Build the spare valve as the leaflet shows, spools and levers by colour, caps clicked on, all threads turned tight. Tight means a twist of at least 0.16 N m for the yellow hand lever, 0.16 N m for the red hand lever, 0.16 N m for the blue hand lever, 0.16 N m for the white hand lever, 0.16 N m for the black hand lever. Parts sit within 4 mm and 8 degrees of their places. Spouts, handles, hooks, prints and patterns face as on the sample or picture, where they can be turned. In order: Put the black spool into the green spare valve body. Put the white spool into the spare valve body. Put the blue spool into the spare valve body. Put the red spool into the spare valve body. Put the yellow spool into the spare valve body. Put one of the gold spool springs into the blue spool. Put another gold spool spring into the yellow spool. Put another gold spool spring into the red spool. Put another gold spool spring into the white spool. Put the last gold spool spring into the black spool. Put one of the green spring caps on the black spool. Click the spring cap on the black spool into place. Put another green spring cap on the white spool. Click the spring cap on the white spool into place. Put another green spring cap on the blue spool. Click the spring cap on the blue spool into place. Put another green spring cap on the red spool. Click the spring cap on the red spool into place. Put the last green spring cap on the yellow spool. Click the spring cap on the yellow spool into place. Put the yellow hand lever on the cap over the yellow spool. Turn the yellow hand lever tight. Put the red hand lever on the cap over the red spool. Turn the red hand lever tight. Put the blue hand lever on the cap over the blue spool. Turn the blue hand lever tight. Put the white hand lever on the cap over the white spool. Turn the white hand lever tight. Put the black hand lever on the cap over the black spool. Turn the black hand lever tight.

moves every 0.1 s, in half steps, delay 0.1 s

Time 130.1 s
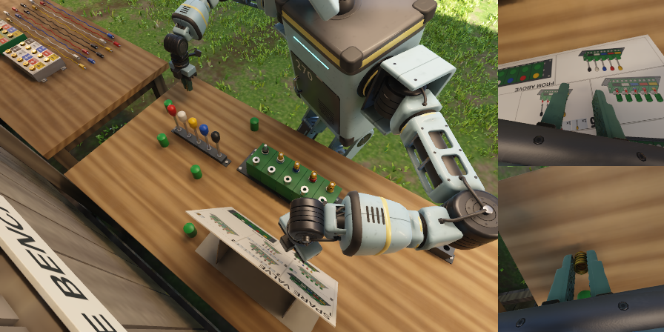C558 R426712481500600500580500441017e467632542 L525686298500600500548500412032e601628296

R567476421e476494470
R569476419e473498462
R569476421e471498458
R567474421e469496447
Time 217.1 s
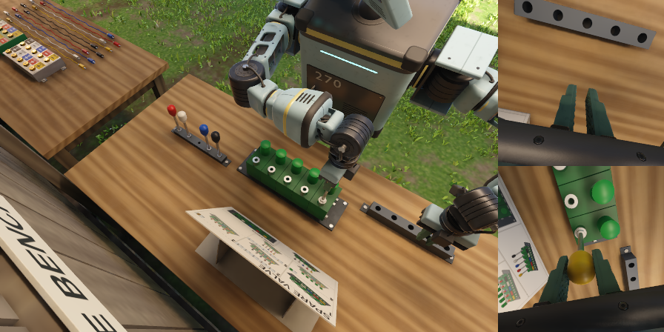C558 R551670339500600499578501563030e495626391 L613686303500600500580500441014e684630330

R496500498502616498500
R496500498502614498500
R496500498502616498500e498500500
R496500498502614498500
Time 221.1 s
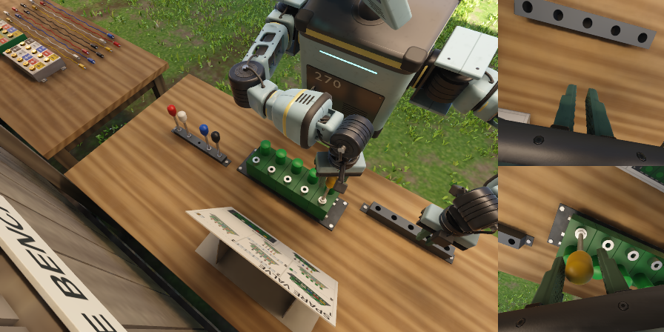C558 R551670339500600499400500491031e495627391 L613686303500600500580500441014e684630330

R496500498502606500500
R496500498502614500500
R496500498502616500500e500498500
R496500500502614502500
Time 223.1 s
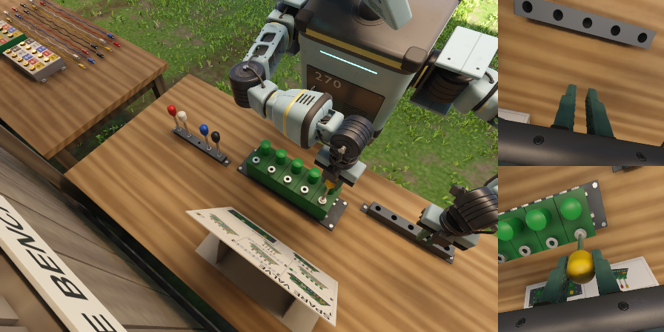C558 R551670339500600500561499421030e495627391 L613686303500600500580500441014e684630330

R496500500502616500500e500498500
R496500500502608502500
R496500500504566502500
R496500500504524500500
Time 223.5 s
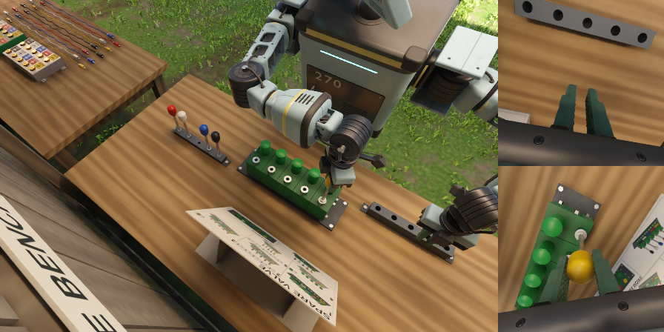C558 R551671339500600499493499400030e495627391 L613686303500600500580500441014e684630330

hold
hold
R496500500500452500512
R496500500500404502500
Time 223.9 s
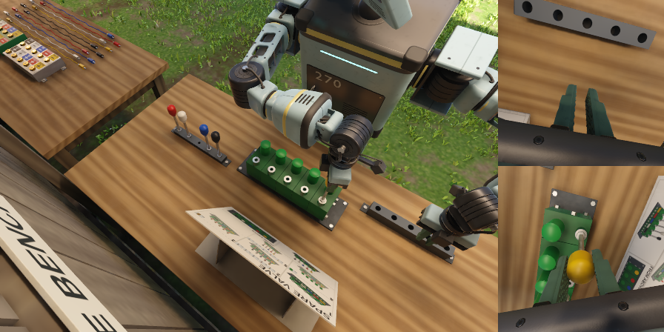C558 R551671339501600499483499402030e495627391 L613686303500600500580500441014e684630330

R498500500500388502500e502494498
R502500500500386500500
R500500500498384500500
R500500500498384500500e500496500
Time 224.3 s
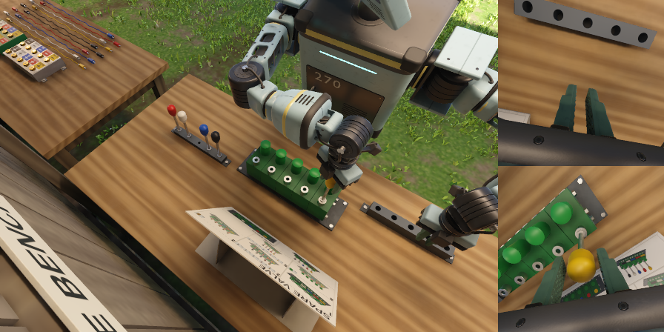C558 R550671339500600500557500418042e495627391 L613686303500600500580500441014e684630330

R500500500500386500500
R500498500500386500500
R500500500498386500500
R500500500498384500500e498496502
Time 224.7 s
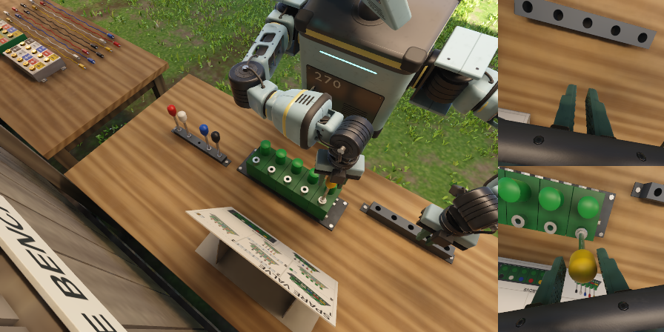C558 R551670339500600500599500490042e495627391 L613686303500600500580500441014e684630330

R500500500498386500500
R500500500498386500500
R500502500500386500500
R500500500498386500500e500496500
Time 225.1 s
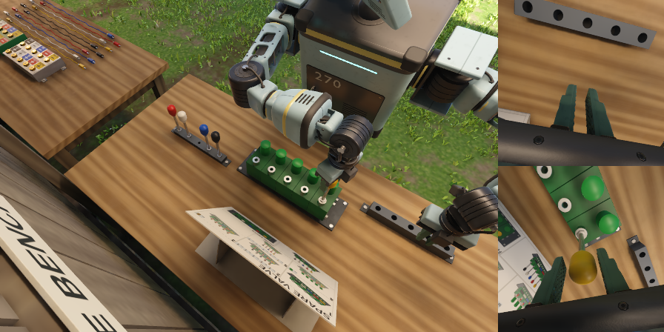C558 R551671339500600500564500577042e495627391 L613686303500600500580500441014e684630330

R500500500498386500500
R500500500498386500500
R500500500498384500500e500498500
R500500500498384500500
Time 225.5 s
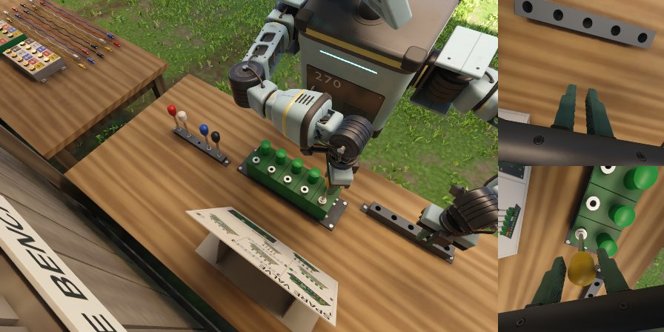C558 R551671339500600500495500600042e495627391 L613686303500600500580500441014e684630330

R500500500498386500500
R500500500500386500500
R500498500498384500500e500494500
R500500500498386500500
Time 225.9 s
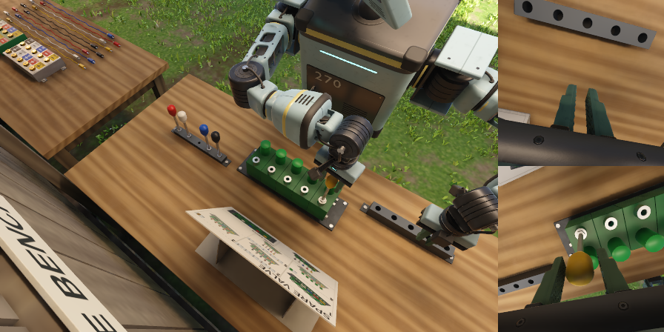C558 R551671339500600500420500560042e495627391 L613686303500600500580500441014e684630330

R500500500498386500500
R500502500500400500460
R500500500500478500460
R500500500500564500462e498496500
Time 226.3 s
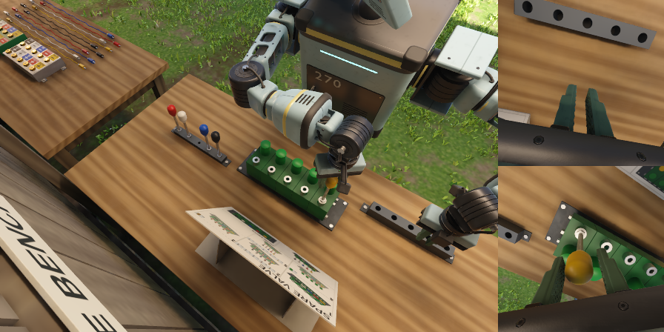C558 R551671339500600500401500483038e495626391 L613686303500600500580500441014e684630330

R496500498500606500500
R496500498502614500500
R496500498502614500500e500496500
R496500498502614500500
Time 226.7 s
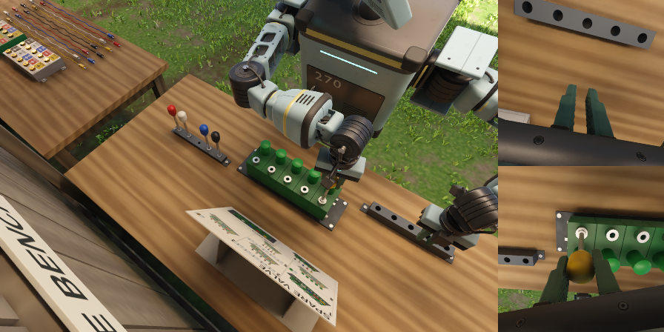C558 R551671339501600500416501554030e495626391 L613686303500600500580500441014e684630330

R496500498502614502500
R496500500502614502500
R496500500504616502500e500496500
R496500500504614500500
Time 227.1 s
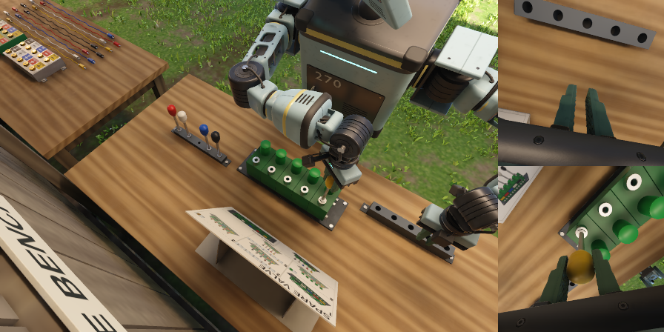C558 R551671339501600498484502599030e495626391 L613686303500600500580500441014e684630330

R496500500504614500500
R496500500506614500500
R496500500506614500500e502496500
R496500500504616500500
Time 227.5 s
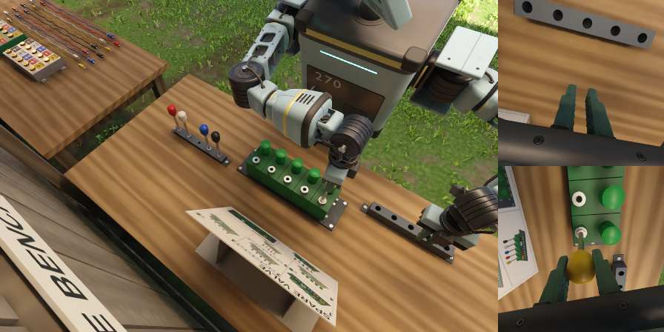C558 R551671339500600499563501577030e495626391 L613686303500600500580500441014e684630330

R496500500504614498500
R496500500504614498500
R496500500504614498500e498498500
R496500500502614498500
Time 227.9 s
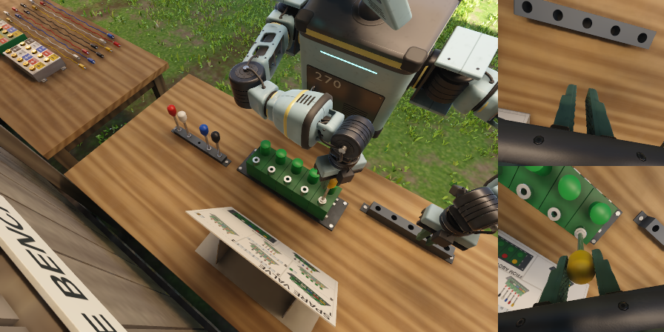C558 R551671339500600500600500504030e495626391 L613686303500600500580500441014e684630330

R496500500502614500500
R496500500502614500500
R496500500502616500500e498498502
R496500500502614500500
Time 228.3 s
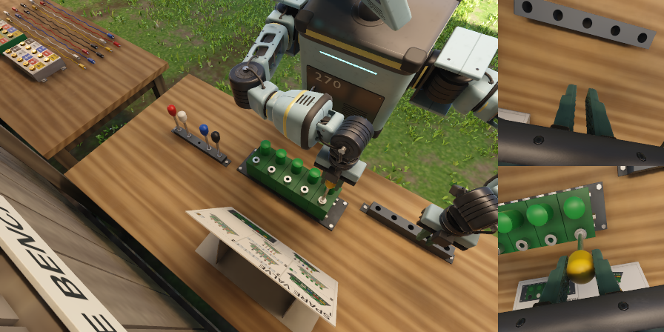C558 R551671339500600500576500435030e495627391 L613686303500600500580500441014e684631330

R496500500502612500500
R496500500502608500500
R498500500502568500500
R500500500502528500500
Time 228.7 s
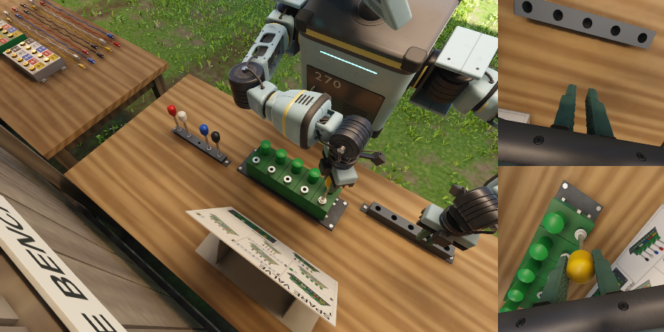C558 R551671339500600499505499400031e495627391 L613686303500600500580500441014e684630330

hold
hold
R500500500500502500512
hold
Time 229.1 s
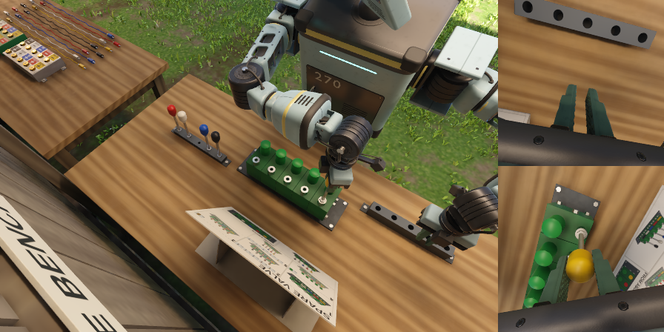C558 R551671339500600500494500400030e495628391 L613686303500600500580500441014e684630330

hold
hold
R500498500
R500484500
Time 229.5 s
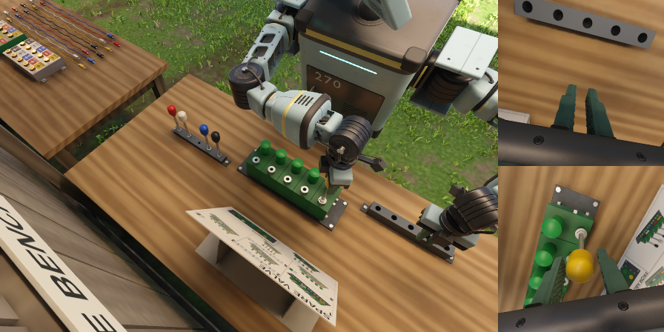C558 R551671339500600500493500400042e495628391 L613686303500600500580500441014e684630330

R500464500e502472500
R498434500e504452500
R494414504e500430506
R478414516500494500500e484430518
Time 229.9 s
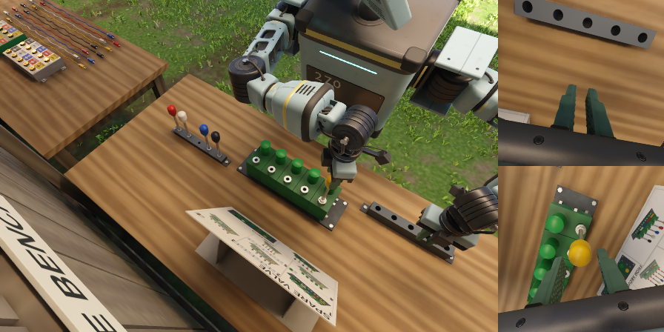C558 R550660339500600500493500400042e495622391 L613686303500600500580500441014e684630330

R456430529500486500500e461436531
R437464543500476500500e437464541
R423494553500468500500e421498547
R417512557500464500500e417518553
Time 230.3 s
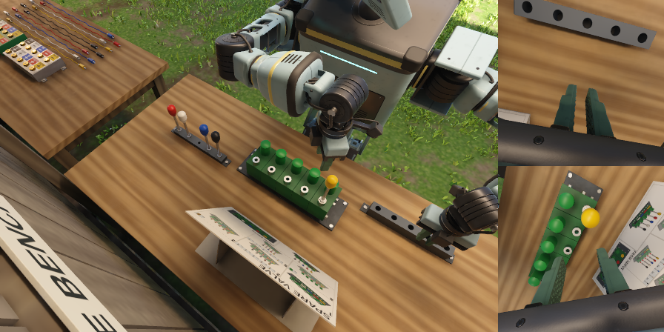C558 R537649348500600499510499401042e482610400 L613686303500600500580500441014e684631330

R417518559500466500500e419522559
R413526561502466500500e421526565
R413526561502466500500
R413522561500466500500
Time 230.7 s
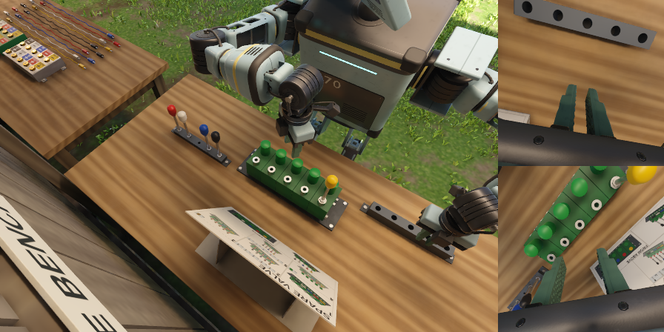C558 R521653359500600500533500405042e469614410 L613686303500600500580500441014e684631330

R413524561500466500500
R413524561500466500500
R415522559500466500500
R413524561500466500500e456518595
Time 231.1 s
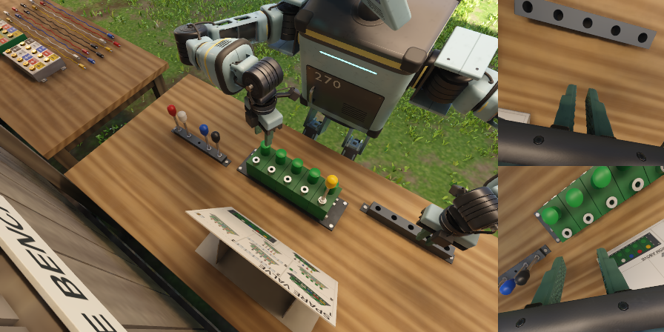C558 R500659374501600499558499419042e453622433 L613686303500600500580500441014e684630330

R413524561500466502504
R413522559500466502500
R413524561502466500500
R413524561500466500500
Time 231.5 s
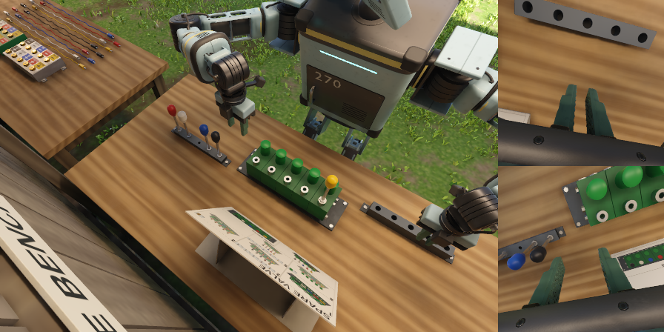C558 R483663385500600500575500434046e447625449 L613686303500600500580500441014e684630330

R413524561500466500500
R411524561500466502500
R413522561500466502500
R413524561500466502500e507500584
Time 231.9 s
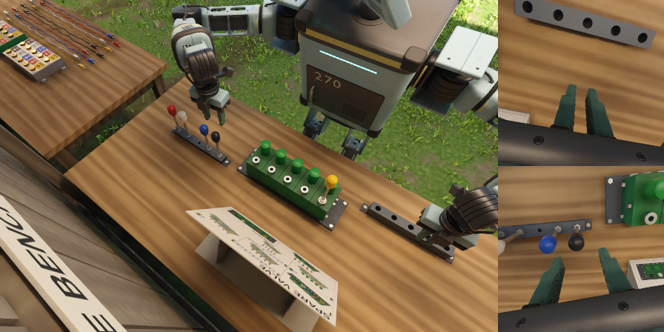C558 R464668399500600500589500455046e445628469 L613686303500600500580500441014e684630330

R413524561500466500500
R413522561500466500500
R413522561500466502500
R413524561498466502500
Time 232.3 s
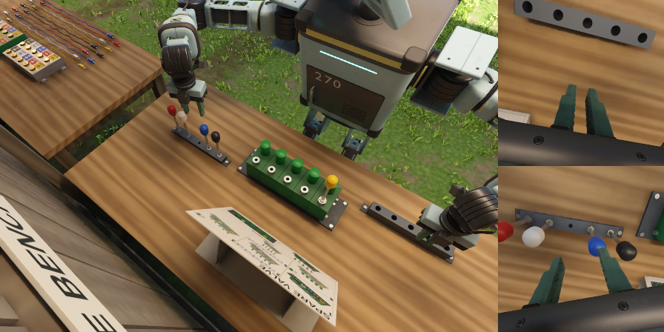C558 R445673412501600500598500479046e447629486 L613686303500600500580500441014e684630330

R413524561498464502500
R417522559500466502500
R423522555500468502500
R439516541500476502500
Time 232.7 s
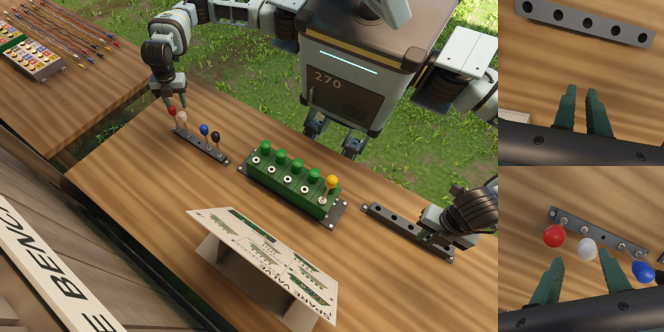C558 R427678425500600500600500504046e450630497 L613686303500600500580500441014e684630330

R462510527500484500500
R482504512
hold
hold
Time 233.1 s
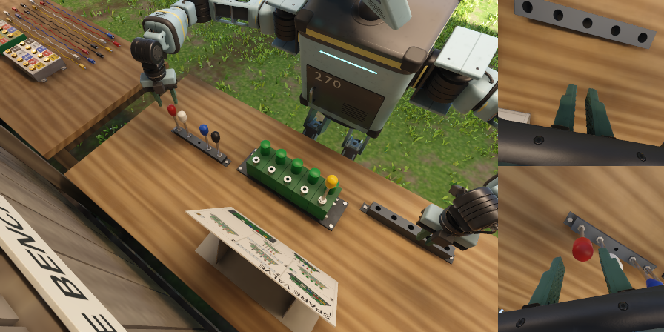C558 R419680430501600500599500514046e451630500 L613686303500600500580500441014e684630330

hold
hold
R502510500
R504524500
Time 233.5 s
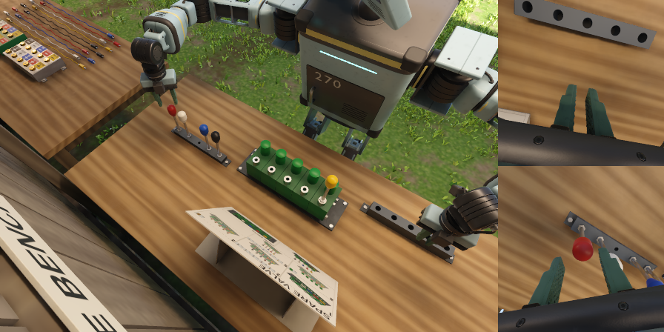C558 R420681429500600500599500514046e451630500 L613686303500600500580500441014e684630330

R504542500502500502500
R502552500
R502544500
R500530500500500500460
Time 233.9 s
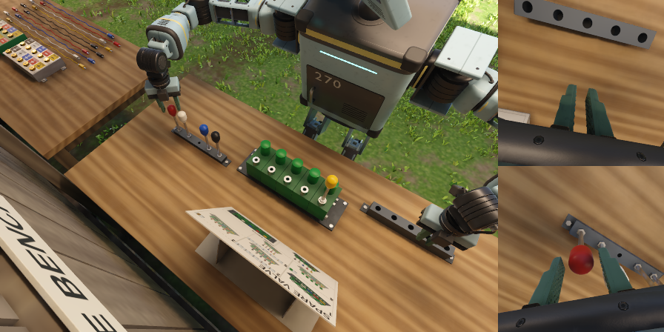C558 R420690429500600501599500514046e451631500 L613686303500600500580500441014e684630330

R500514500498500500460
R500504500498500500460
R500500500500500500470
R500498500
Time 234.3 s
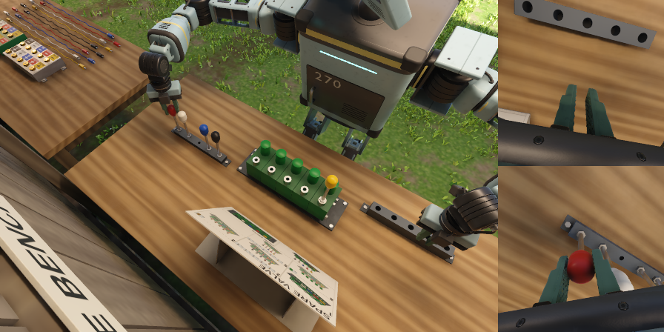C558 R420692429500600500599500514030e451632500 L613686303500600500580500441014e684630330

R500484500
R500462500
R500430500
R500404498
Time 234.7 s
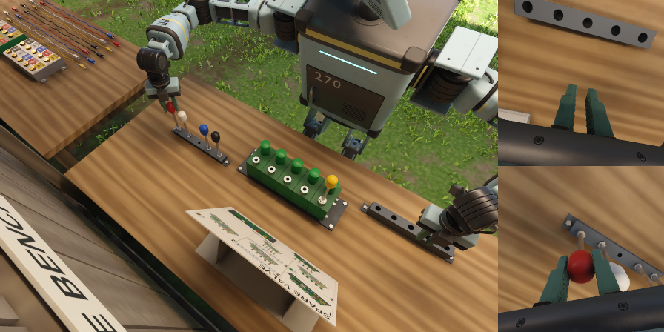C558 R420687430500600500599500514030e451631500 L613686303500600500580500441014e684630330

R500390498e496476492
R502392498
R510390490
R518398480500496498500
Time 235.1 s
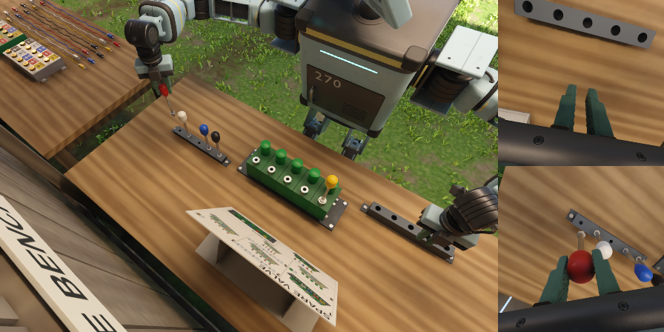C558 R421661429499600500599501514030e450626497 L613686303500600500580500441014e684630330

R531416464500476498500
R545442451500452500500
R557468437500432500500e487486452
R565490431500422500500
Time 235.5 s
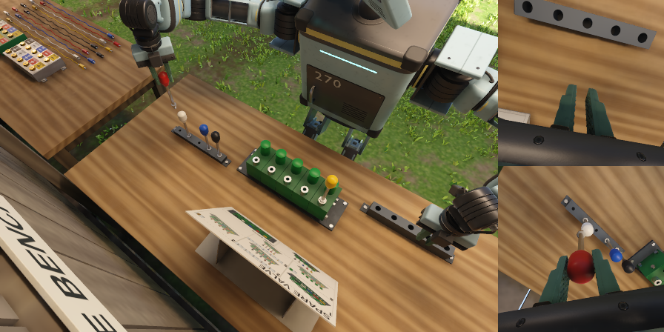C558 R430647419500600500589500545030e447623487 L613686303500600500580500441014e684630330

R573504425500420500500
R575510421498422500500
R575516419498424498500e493490436
R575518419500424498500e497484432
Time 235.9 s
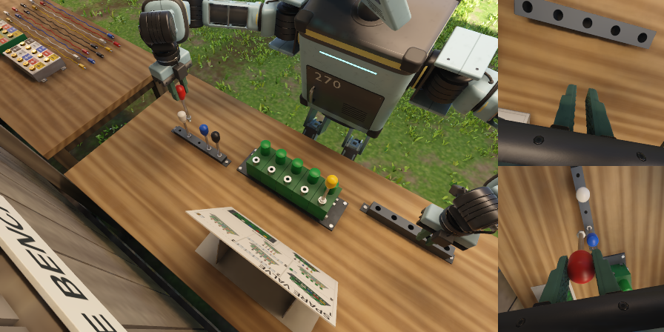C558 R444649404500600500554500584030e445623477 L613686303500600500580500441014e684631330

R575516421498424500500e499492428
R579516421498424500500e503486424
R579518427500424500500e507486424
R583512431498422500500e511492422
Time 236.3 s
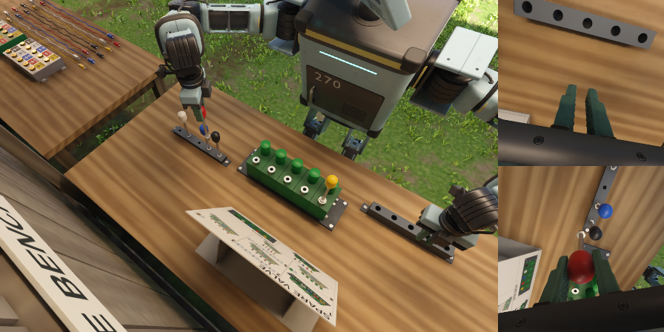C558 R463653385499600501492499600030e446619457 L613686303500600500580500441014e684630330

R587516435498422500500e515502420
R591518441500424500500e519504420
R595514446498424498500e525504420
R597516450498422498500e529506422
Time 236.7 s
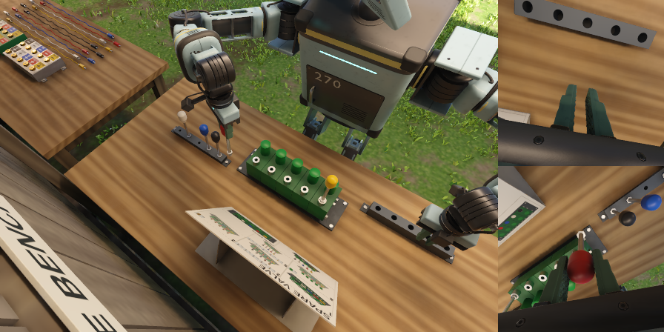C558 R480656373499600500444499583030e449619443 L613686303500600500580500441014e684630330

R599516454498422500500e533506421
R599516458500424500500e539506421
R601514460500424498500e545508423
R603512458498424498500e551504425
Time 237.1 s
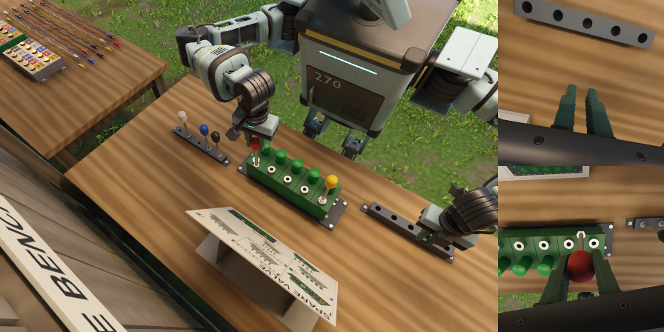C558 R502660363499600501407499537030e456621426 L613686303500600500580500441014e684631330

R601518458498426500500
R599516458498424500500
R599514460498424498500
R593514462500430498500
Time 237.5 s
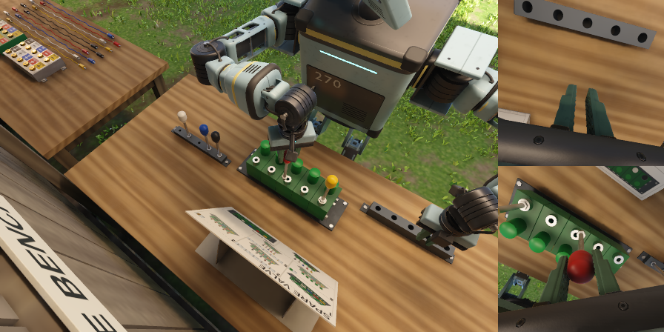C558 R524663354500600500402500480030e469622409 L613686303500600500580500441014e684630330

R570510471498446500500
R544506481498466500500
R520502492500484500500
R504500498500496500500
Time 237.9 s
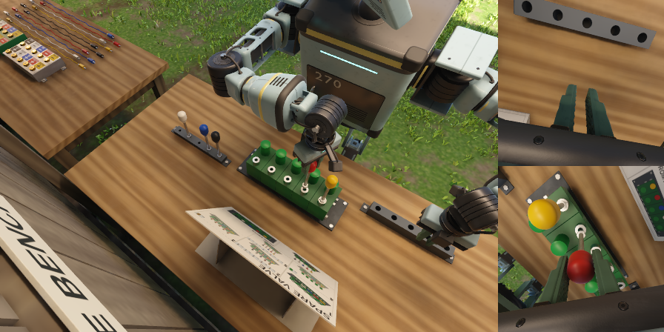C558 R538665349500600500415500447030e481624399 L613686303500600500580500441014e684630330

Re496492502
hold
hold
R500504500
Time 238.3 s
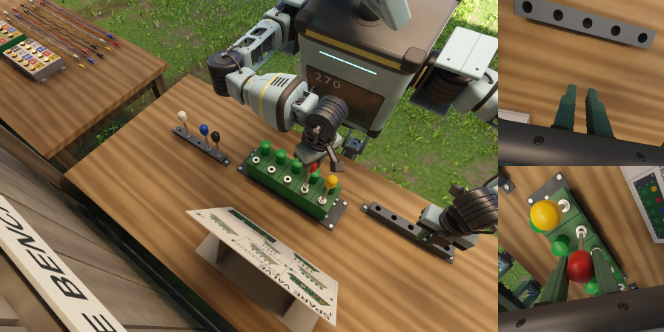C558 R538665348500600500415500447030e481623399 L613686303500600500580500441014e684631330

R500510498
R500512498500500498500
R500512500
R498512502
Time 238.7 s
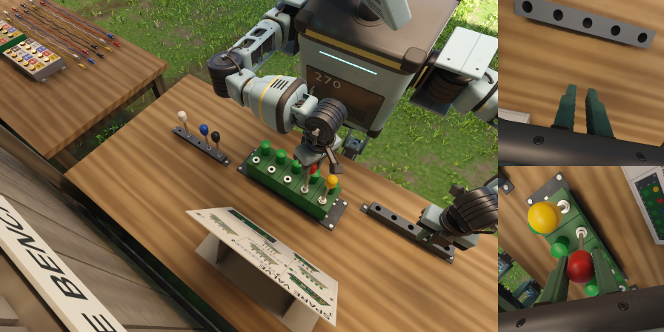C558 R538667348500600500415500447030e481624399 L613686303500600500580500441014e684631330

R500510500
R500506500
R496502498500508502500
R496502498500546502500
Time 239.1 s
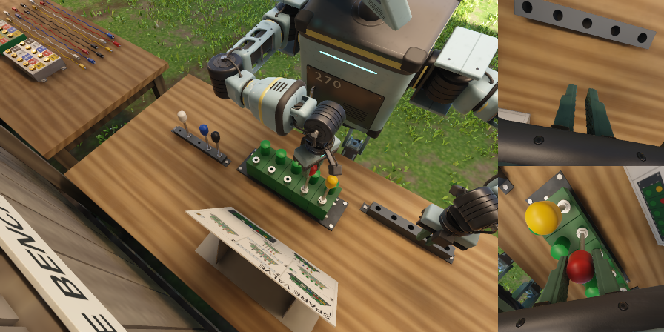C558 R538669348501600500415501447030e481625399 L613686303500600500580500441014e684630330

R496502498502586502500
R496502498502604502500e500494500
R496502500502608502500
R496502500502610502500
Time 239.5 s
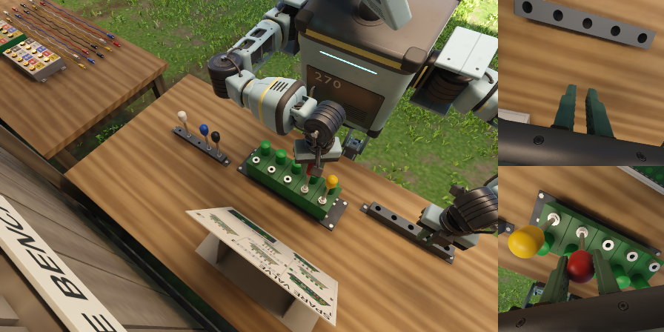C558 R538669348501600500400501506030e481625399 L613686303500600500580500441014e684631330

R496502500504610502500
R496502500504612502500e502492500
R496502500504612502500
R496502500504610502500
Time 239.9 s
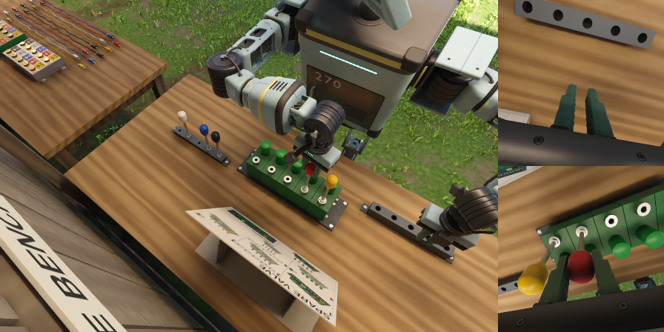C558 R538669348501600500437501577030e480625399 L613686303500600500580500441014e684630330

R496502500504608502500
R496502500504610504500e502490498
R496502500506612502500
R496502500506612502500
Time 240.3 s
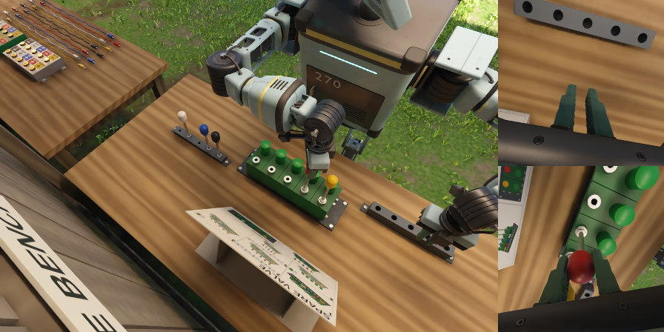C558 R538669348501600498513501599030e480624400 L613686303500600500580500441014e684630330

R496502500506608500500e502494500
R496502500504610500500
R498502500504610500500
R498502500504612500500
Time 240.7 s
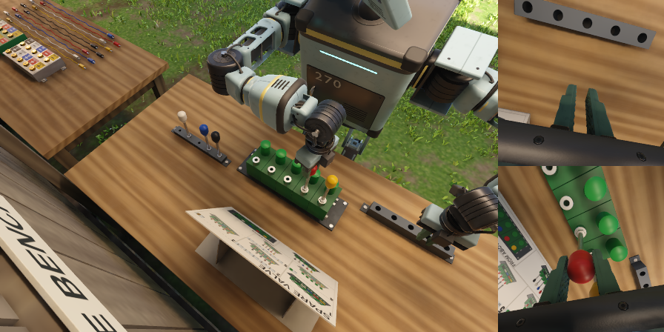C558 R538669348500600499581501559030e480622400 L613686303500600500580500441014e684630330

R498502500504610498500e498492502
R498502500504608498500
R498502500502612500500
R498502500502610500500
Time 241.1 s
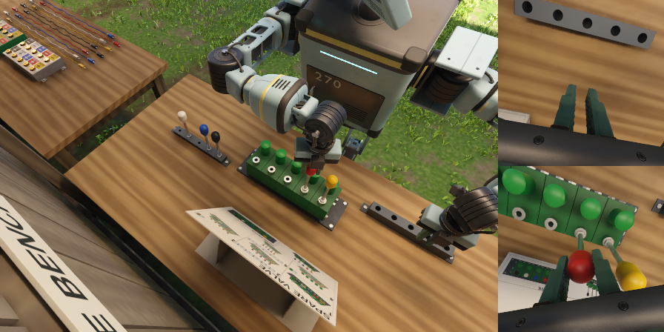C558 R538669349500600500598500481030e481621399 L613686303500600500580500441014e684630330

R498502498502608500500e500492502
R498502498502610500500
R498502498502610500500
R498502498502608500500e500490500
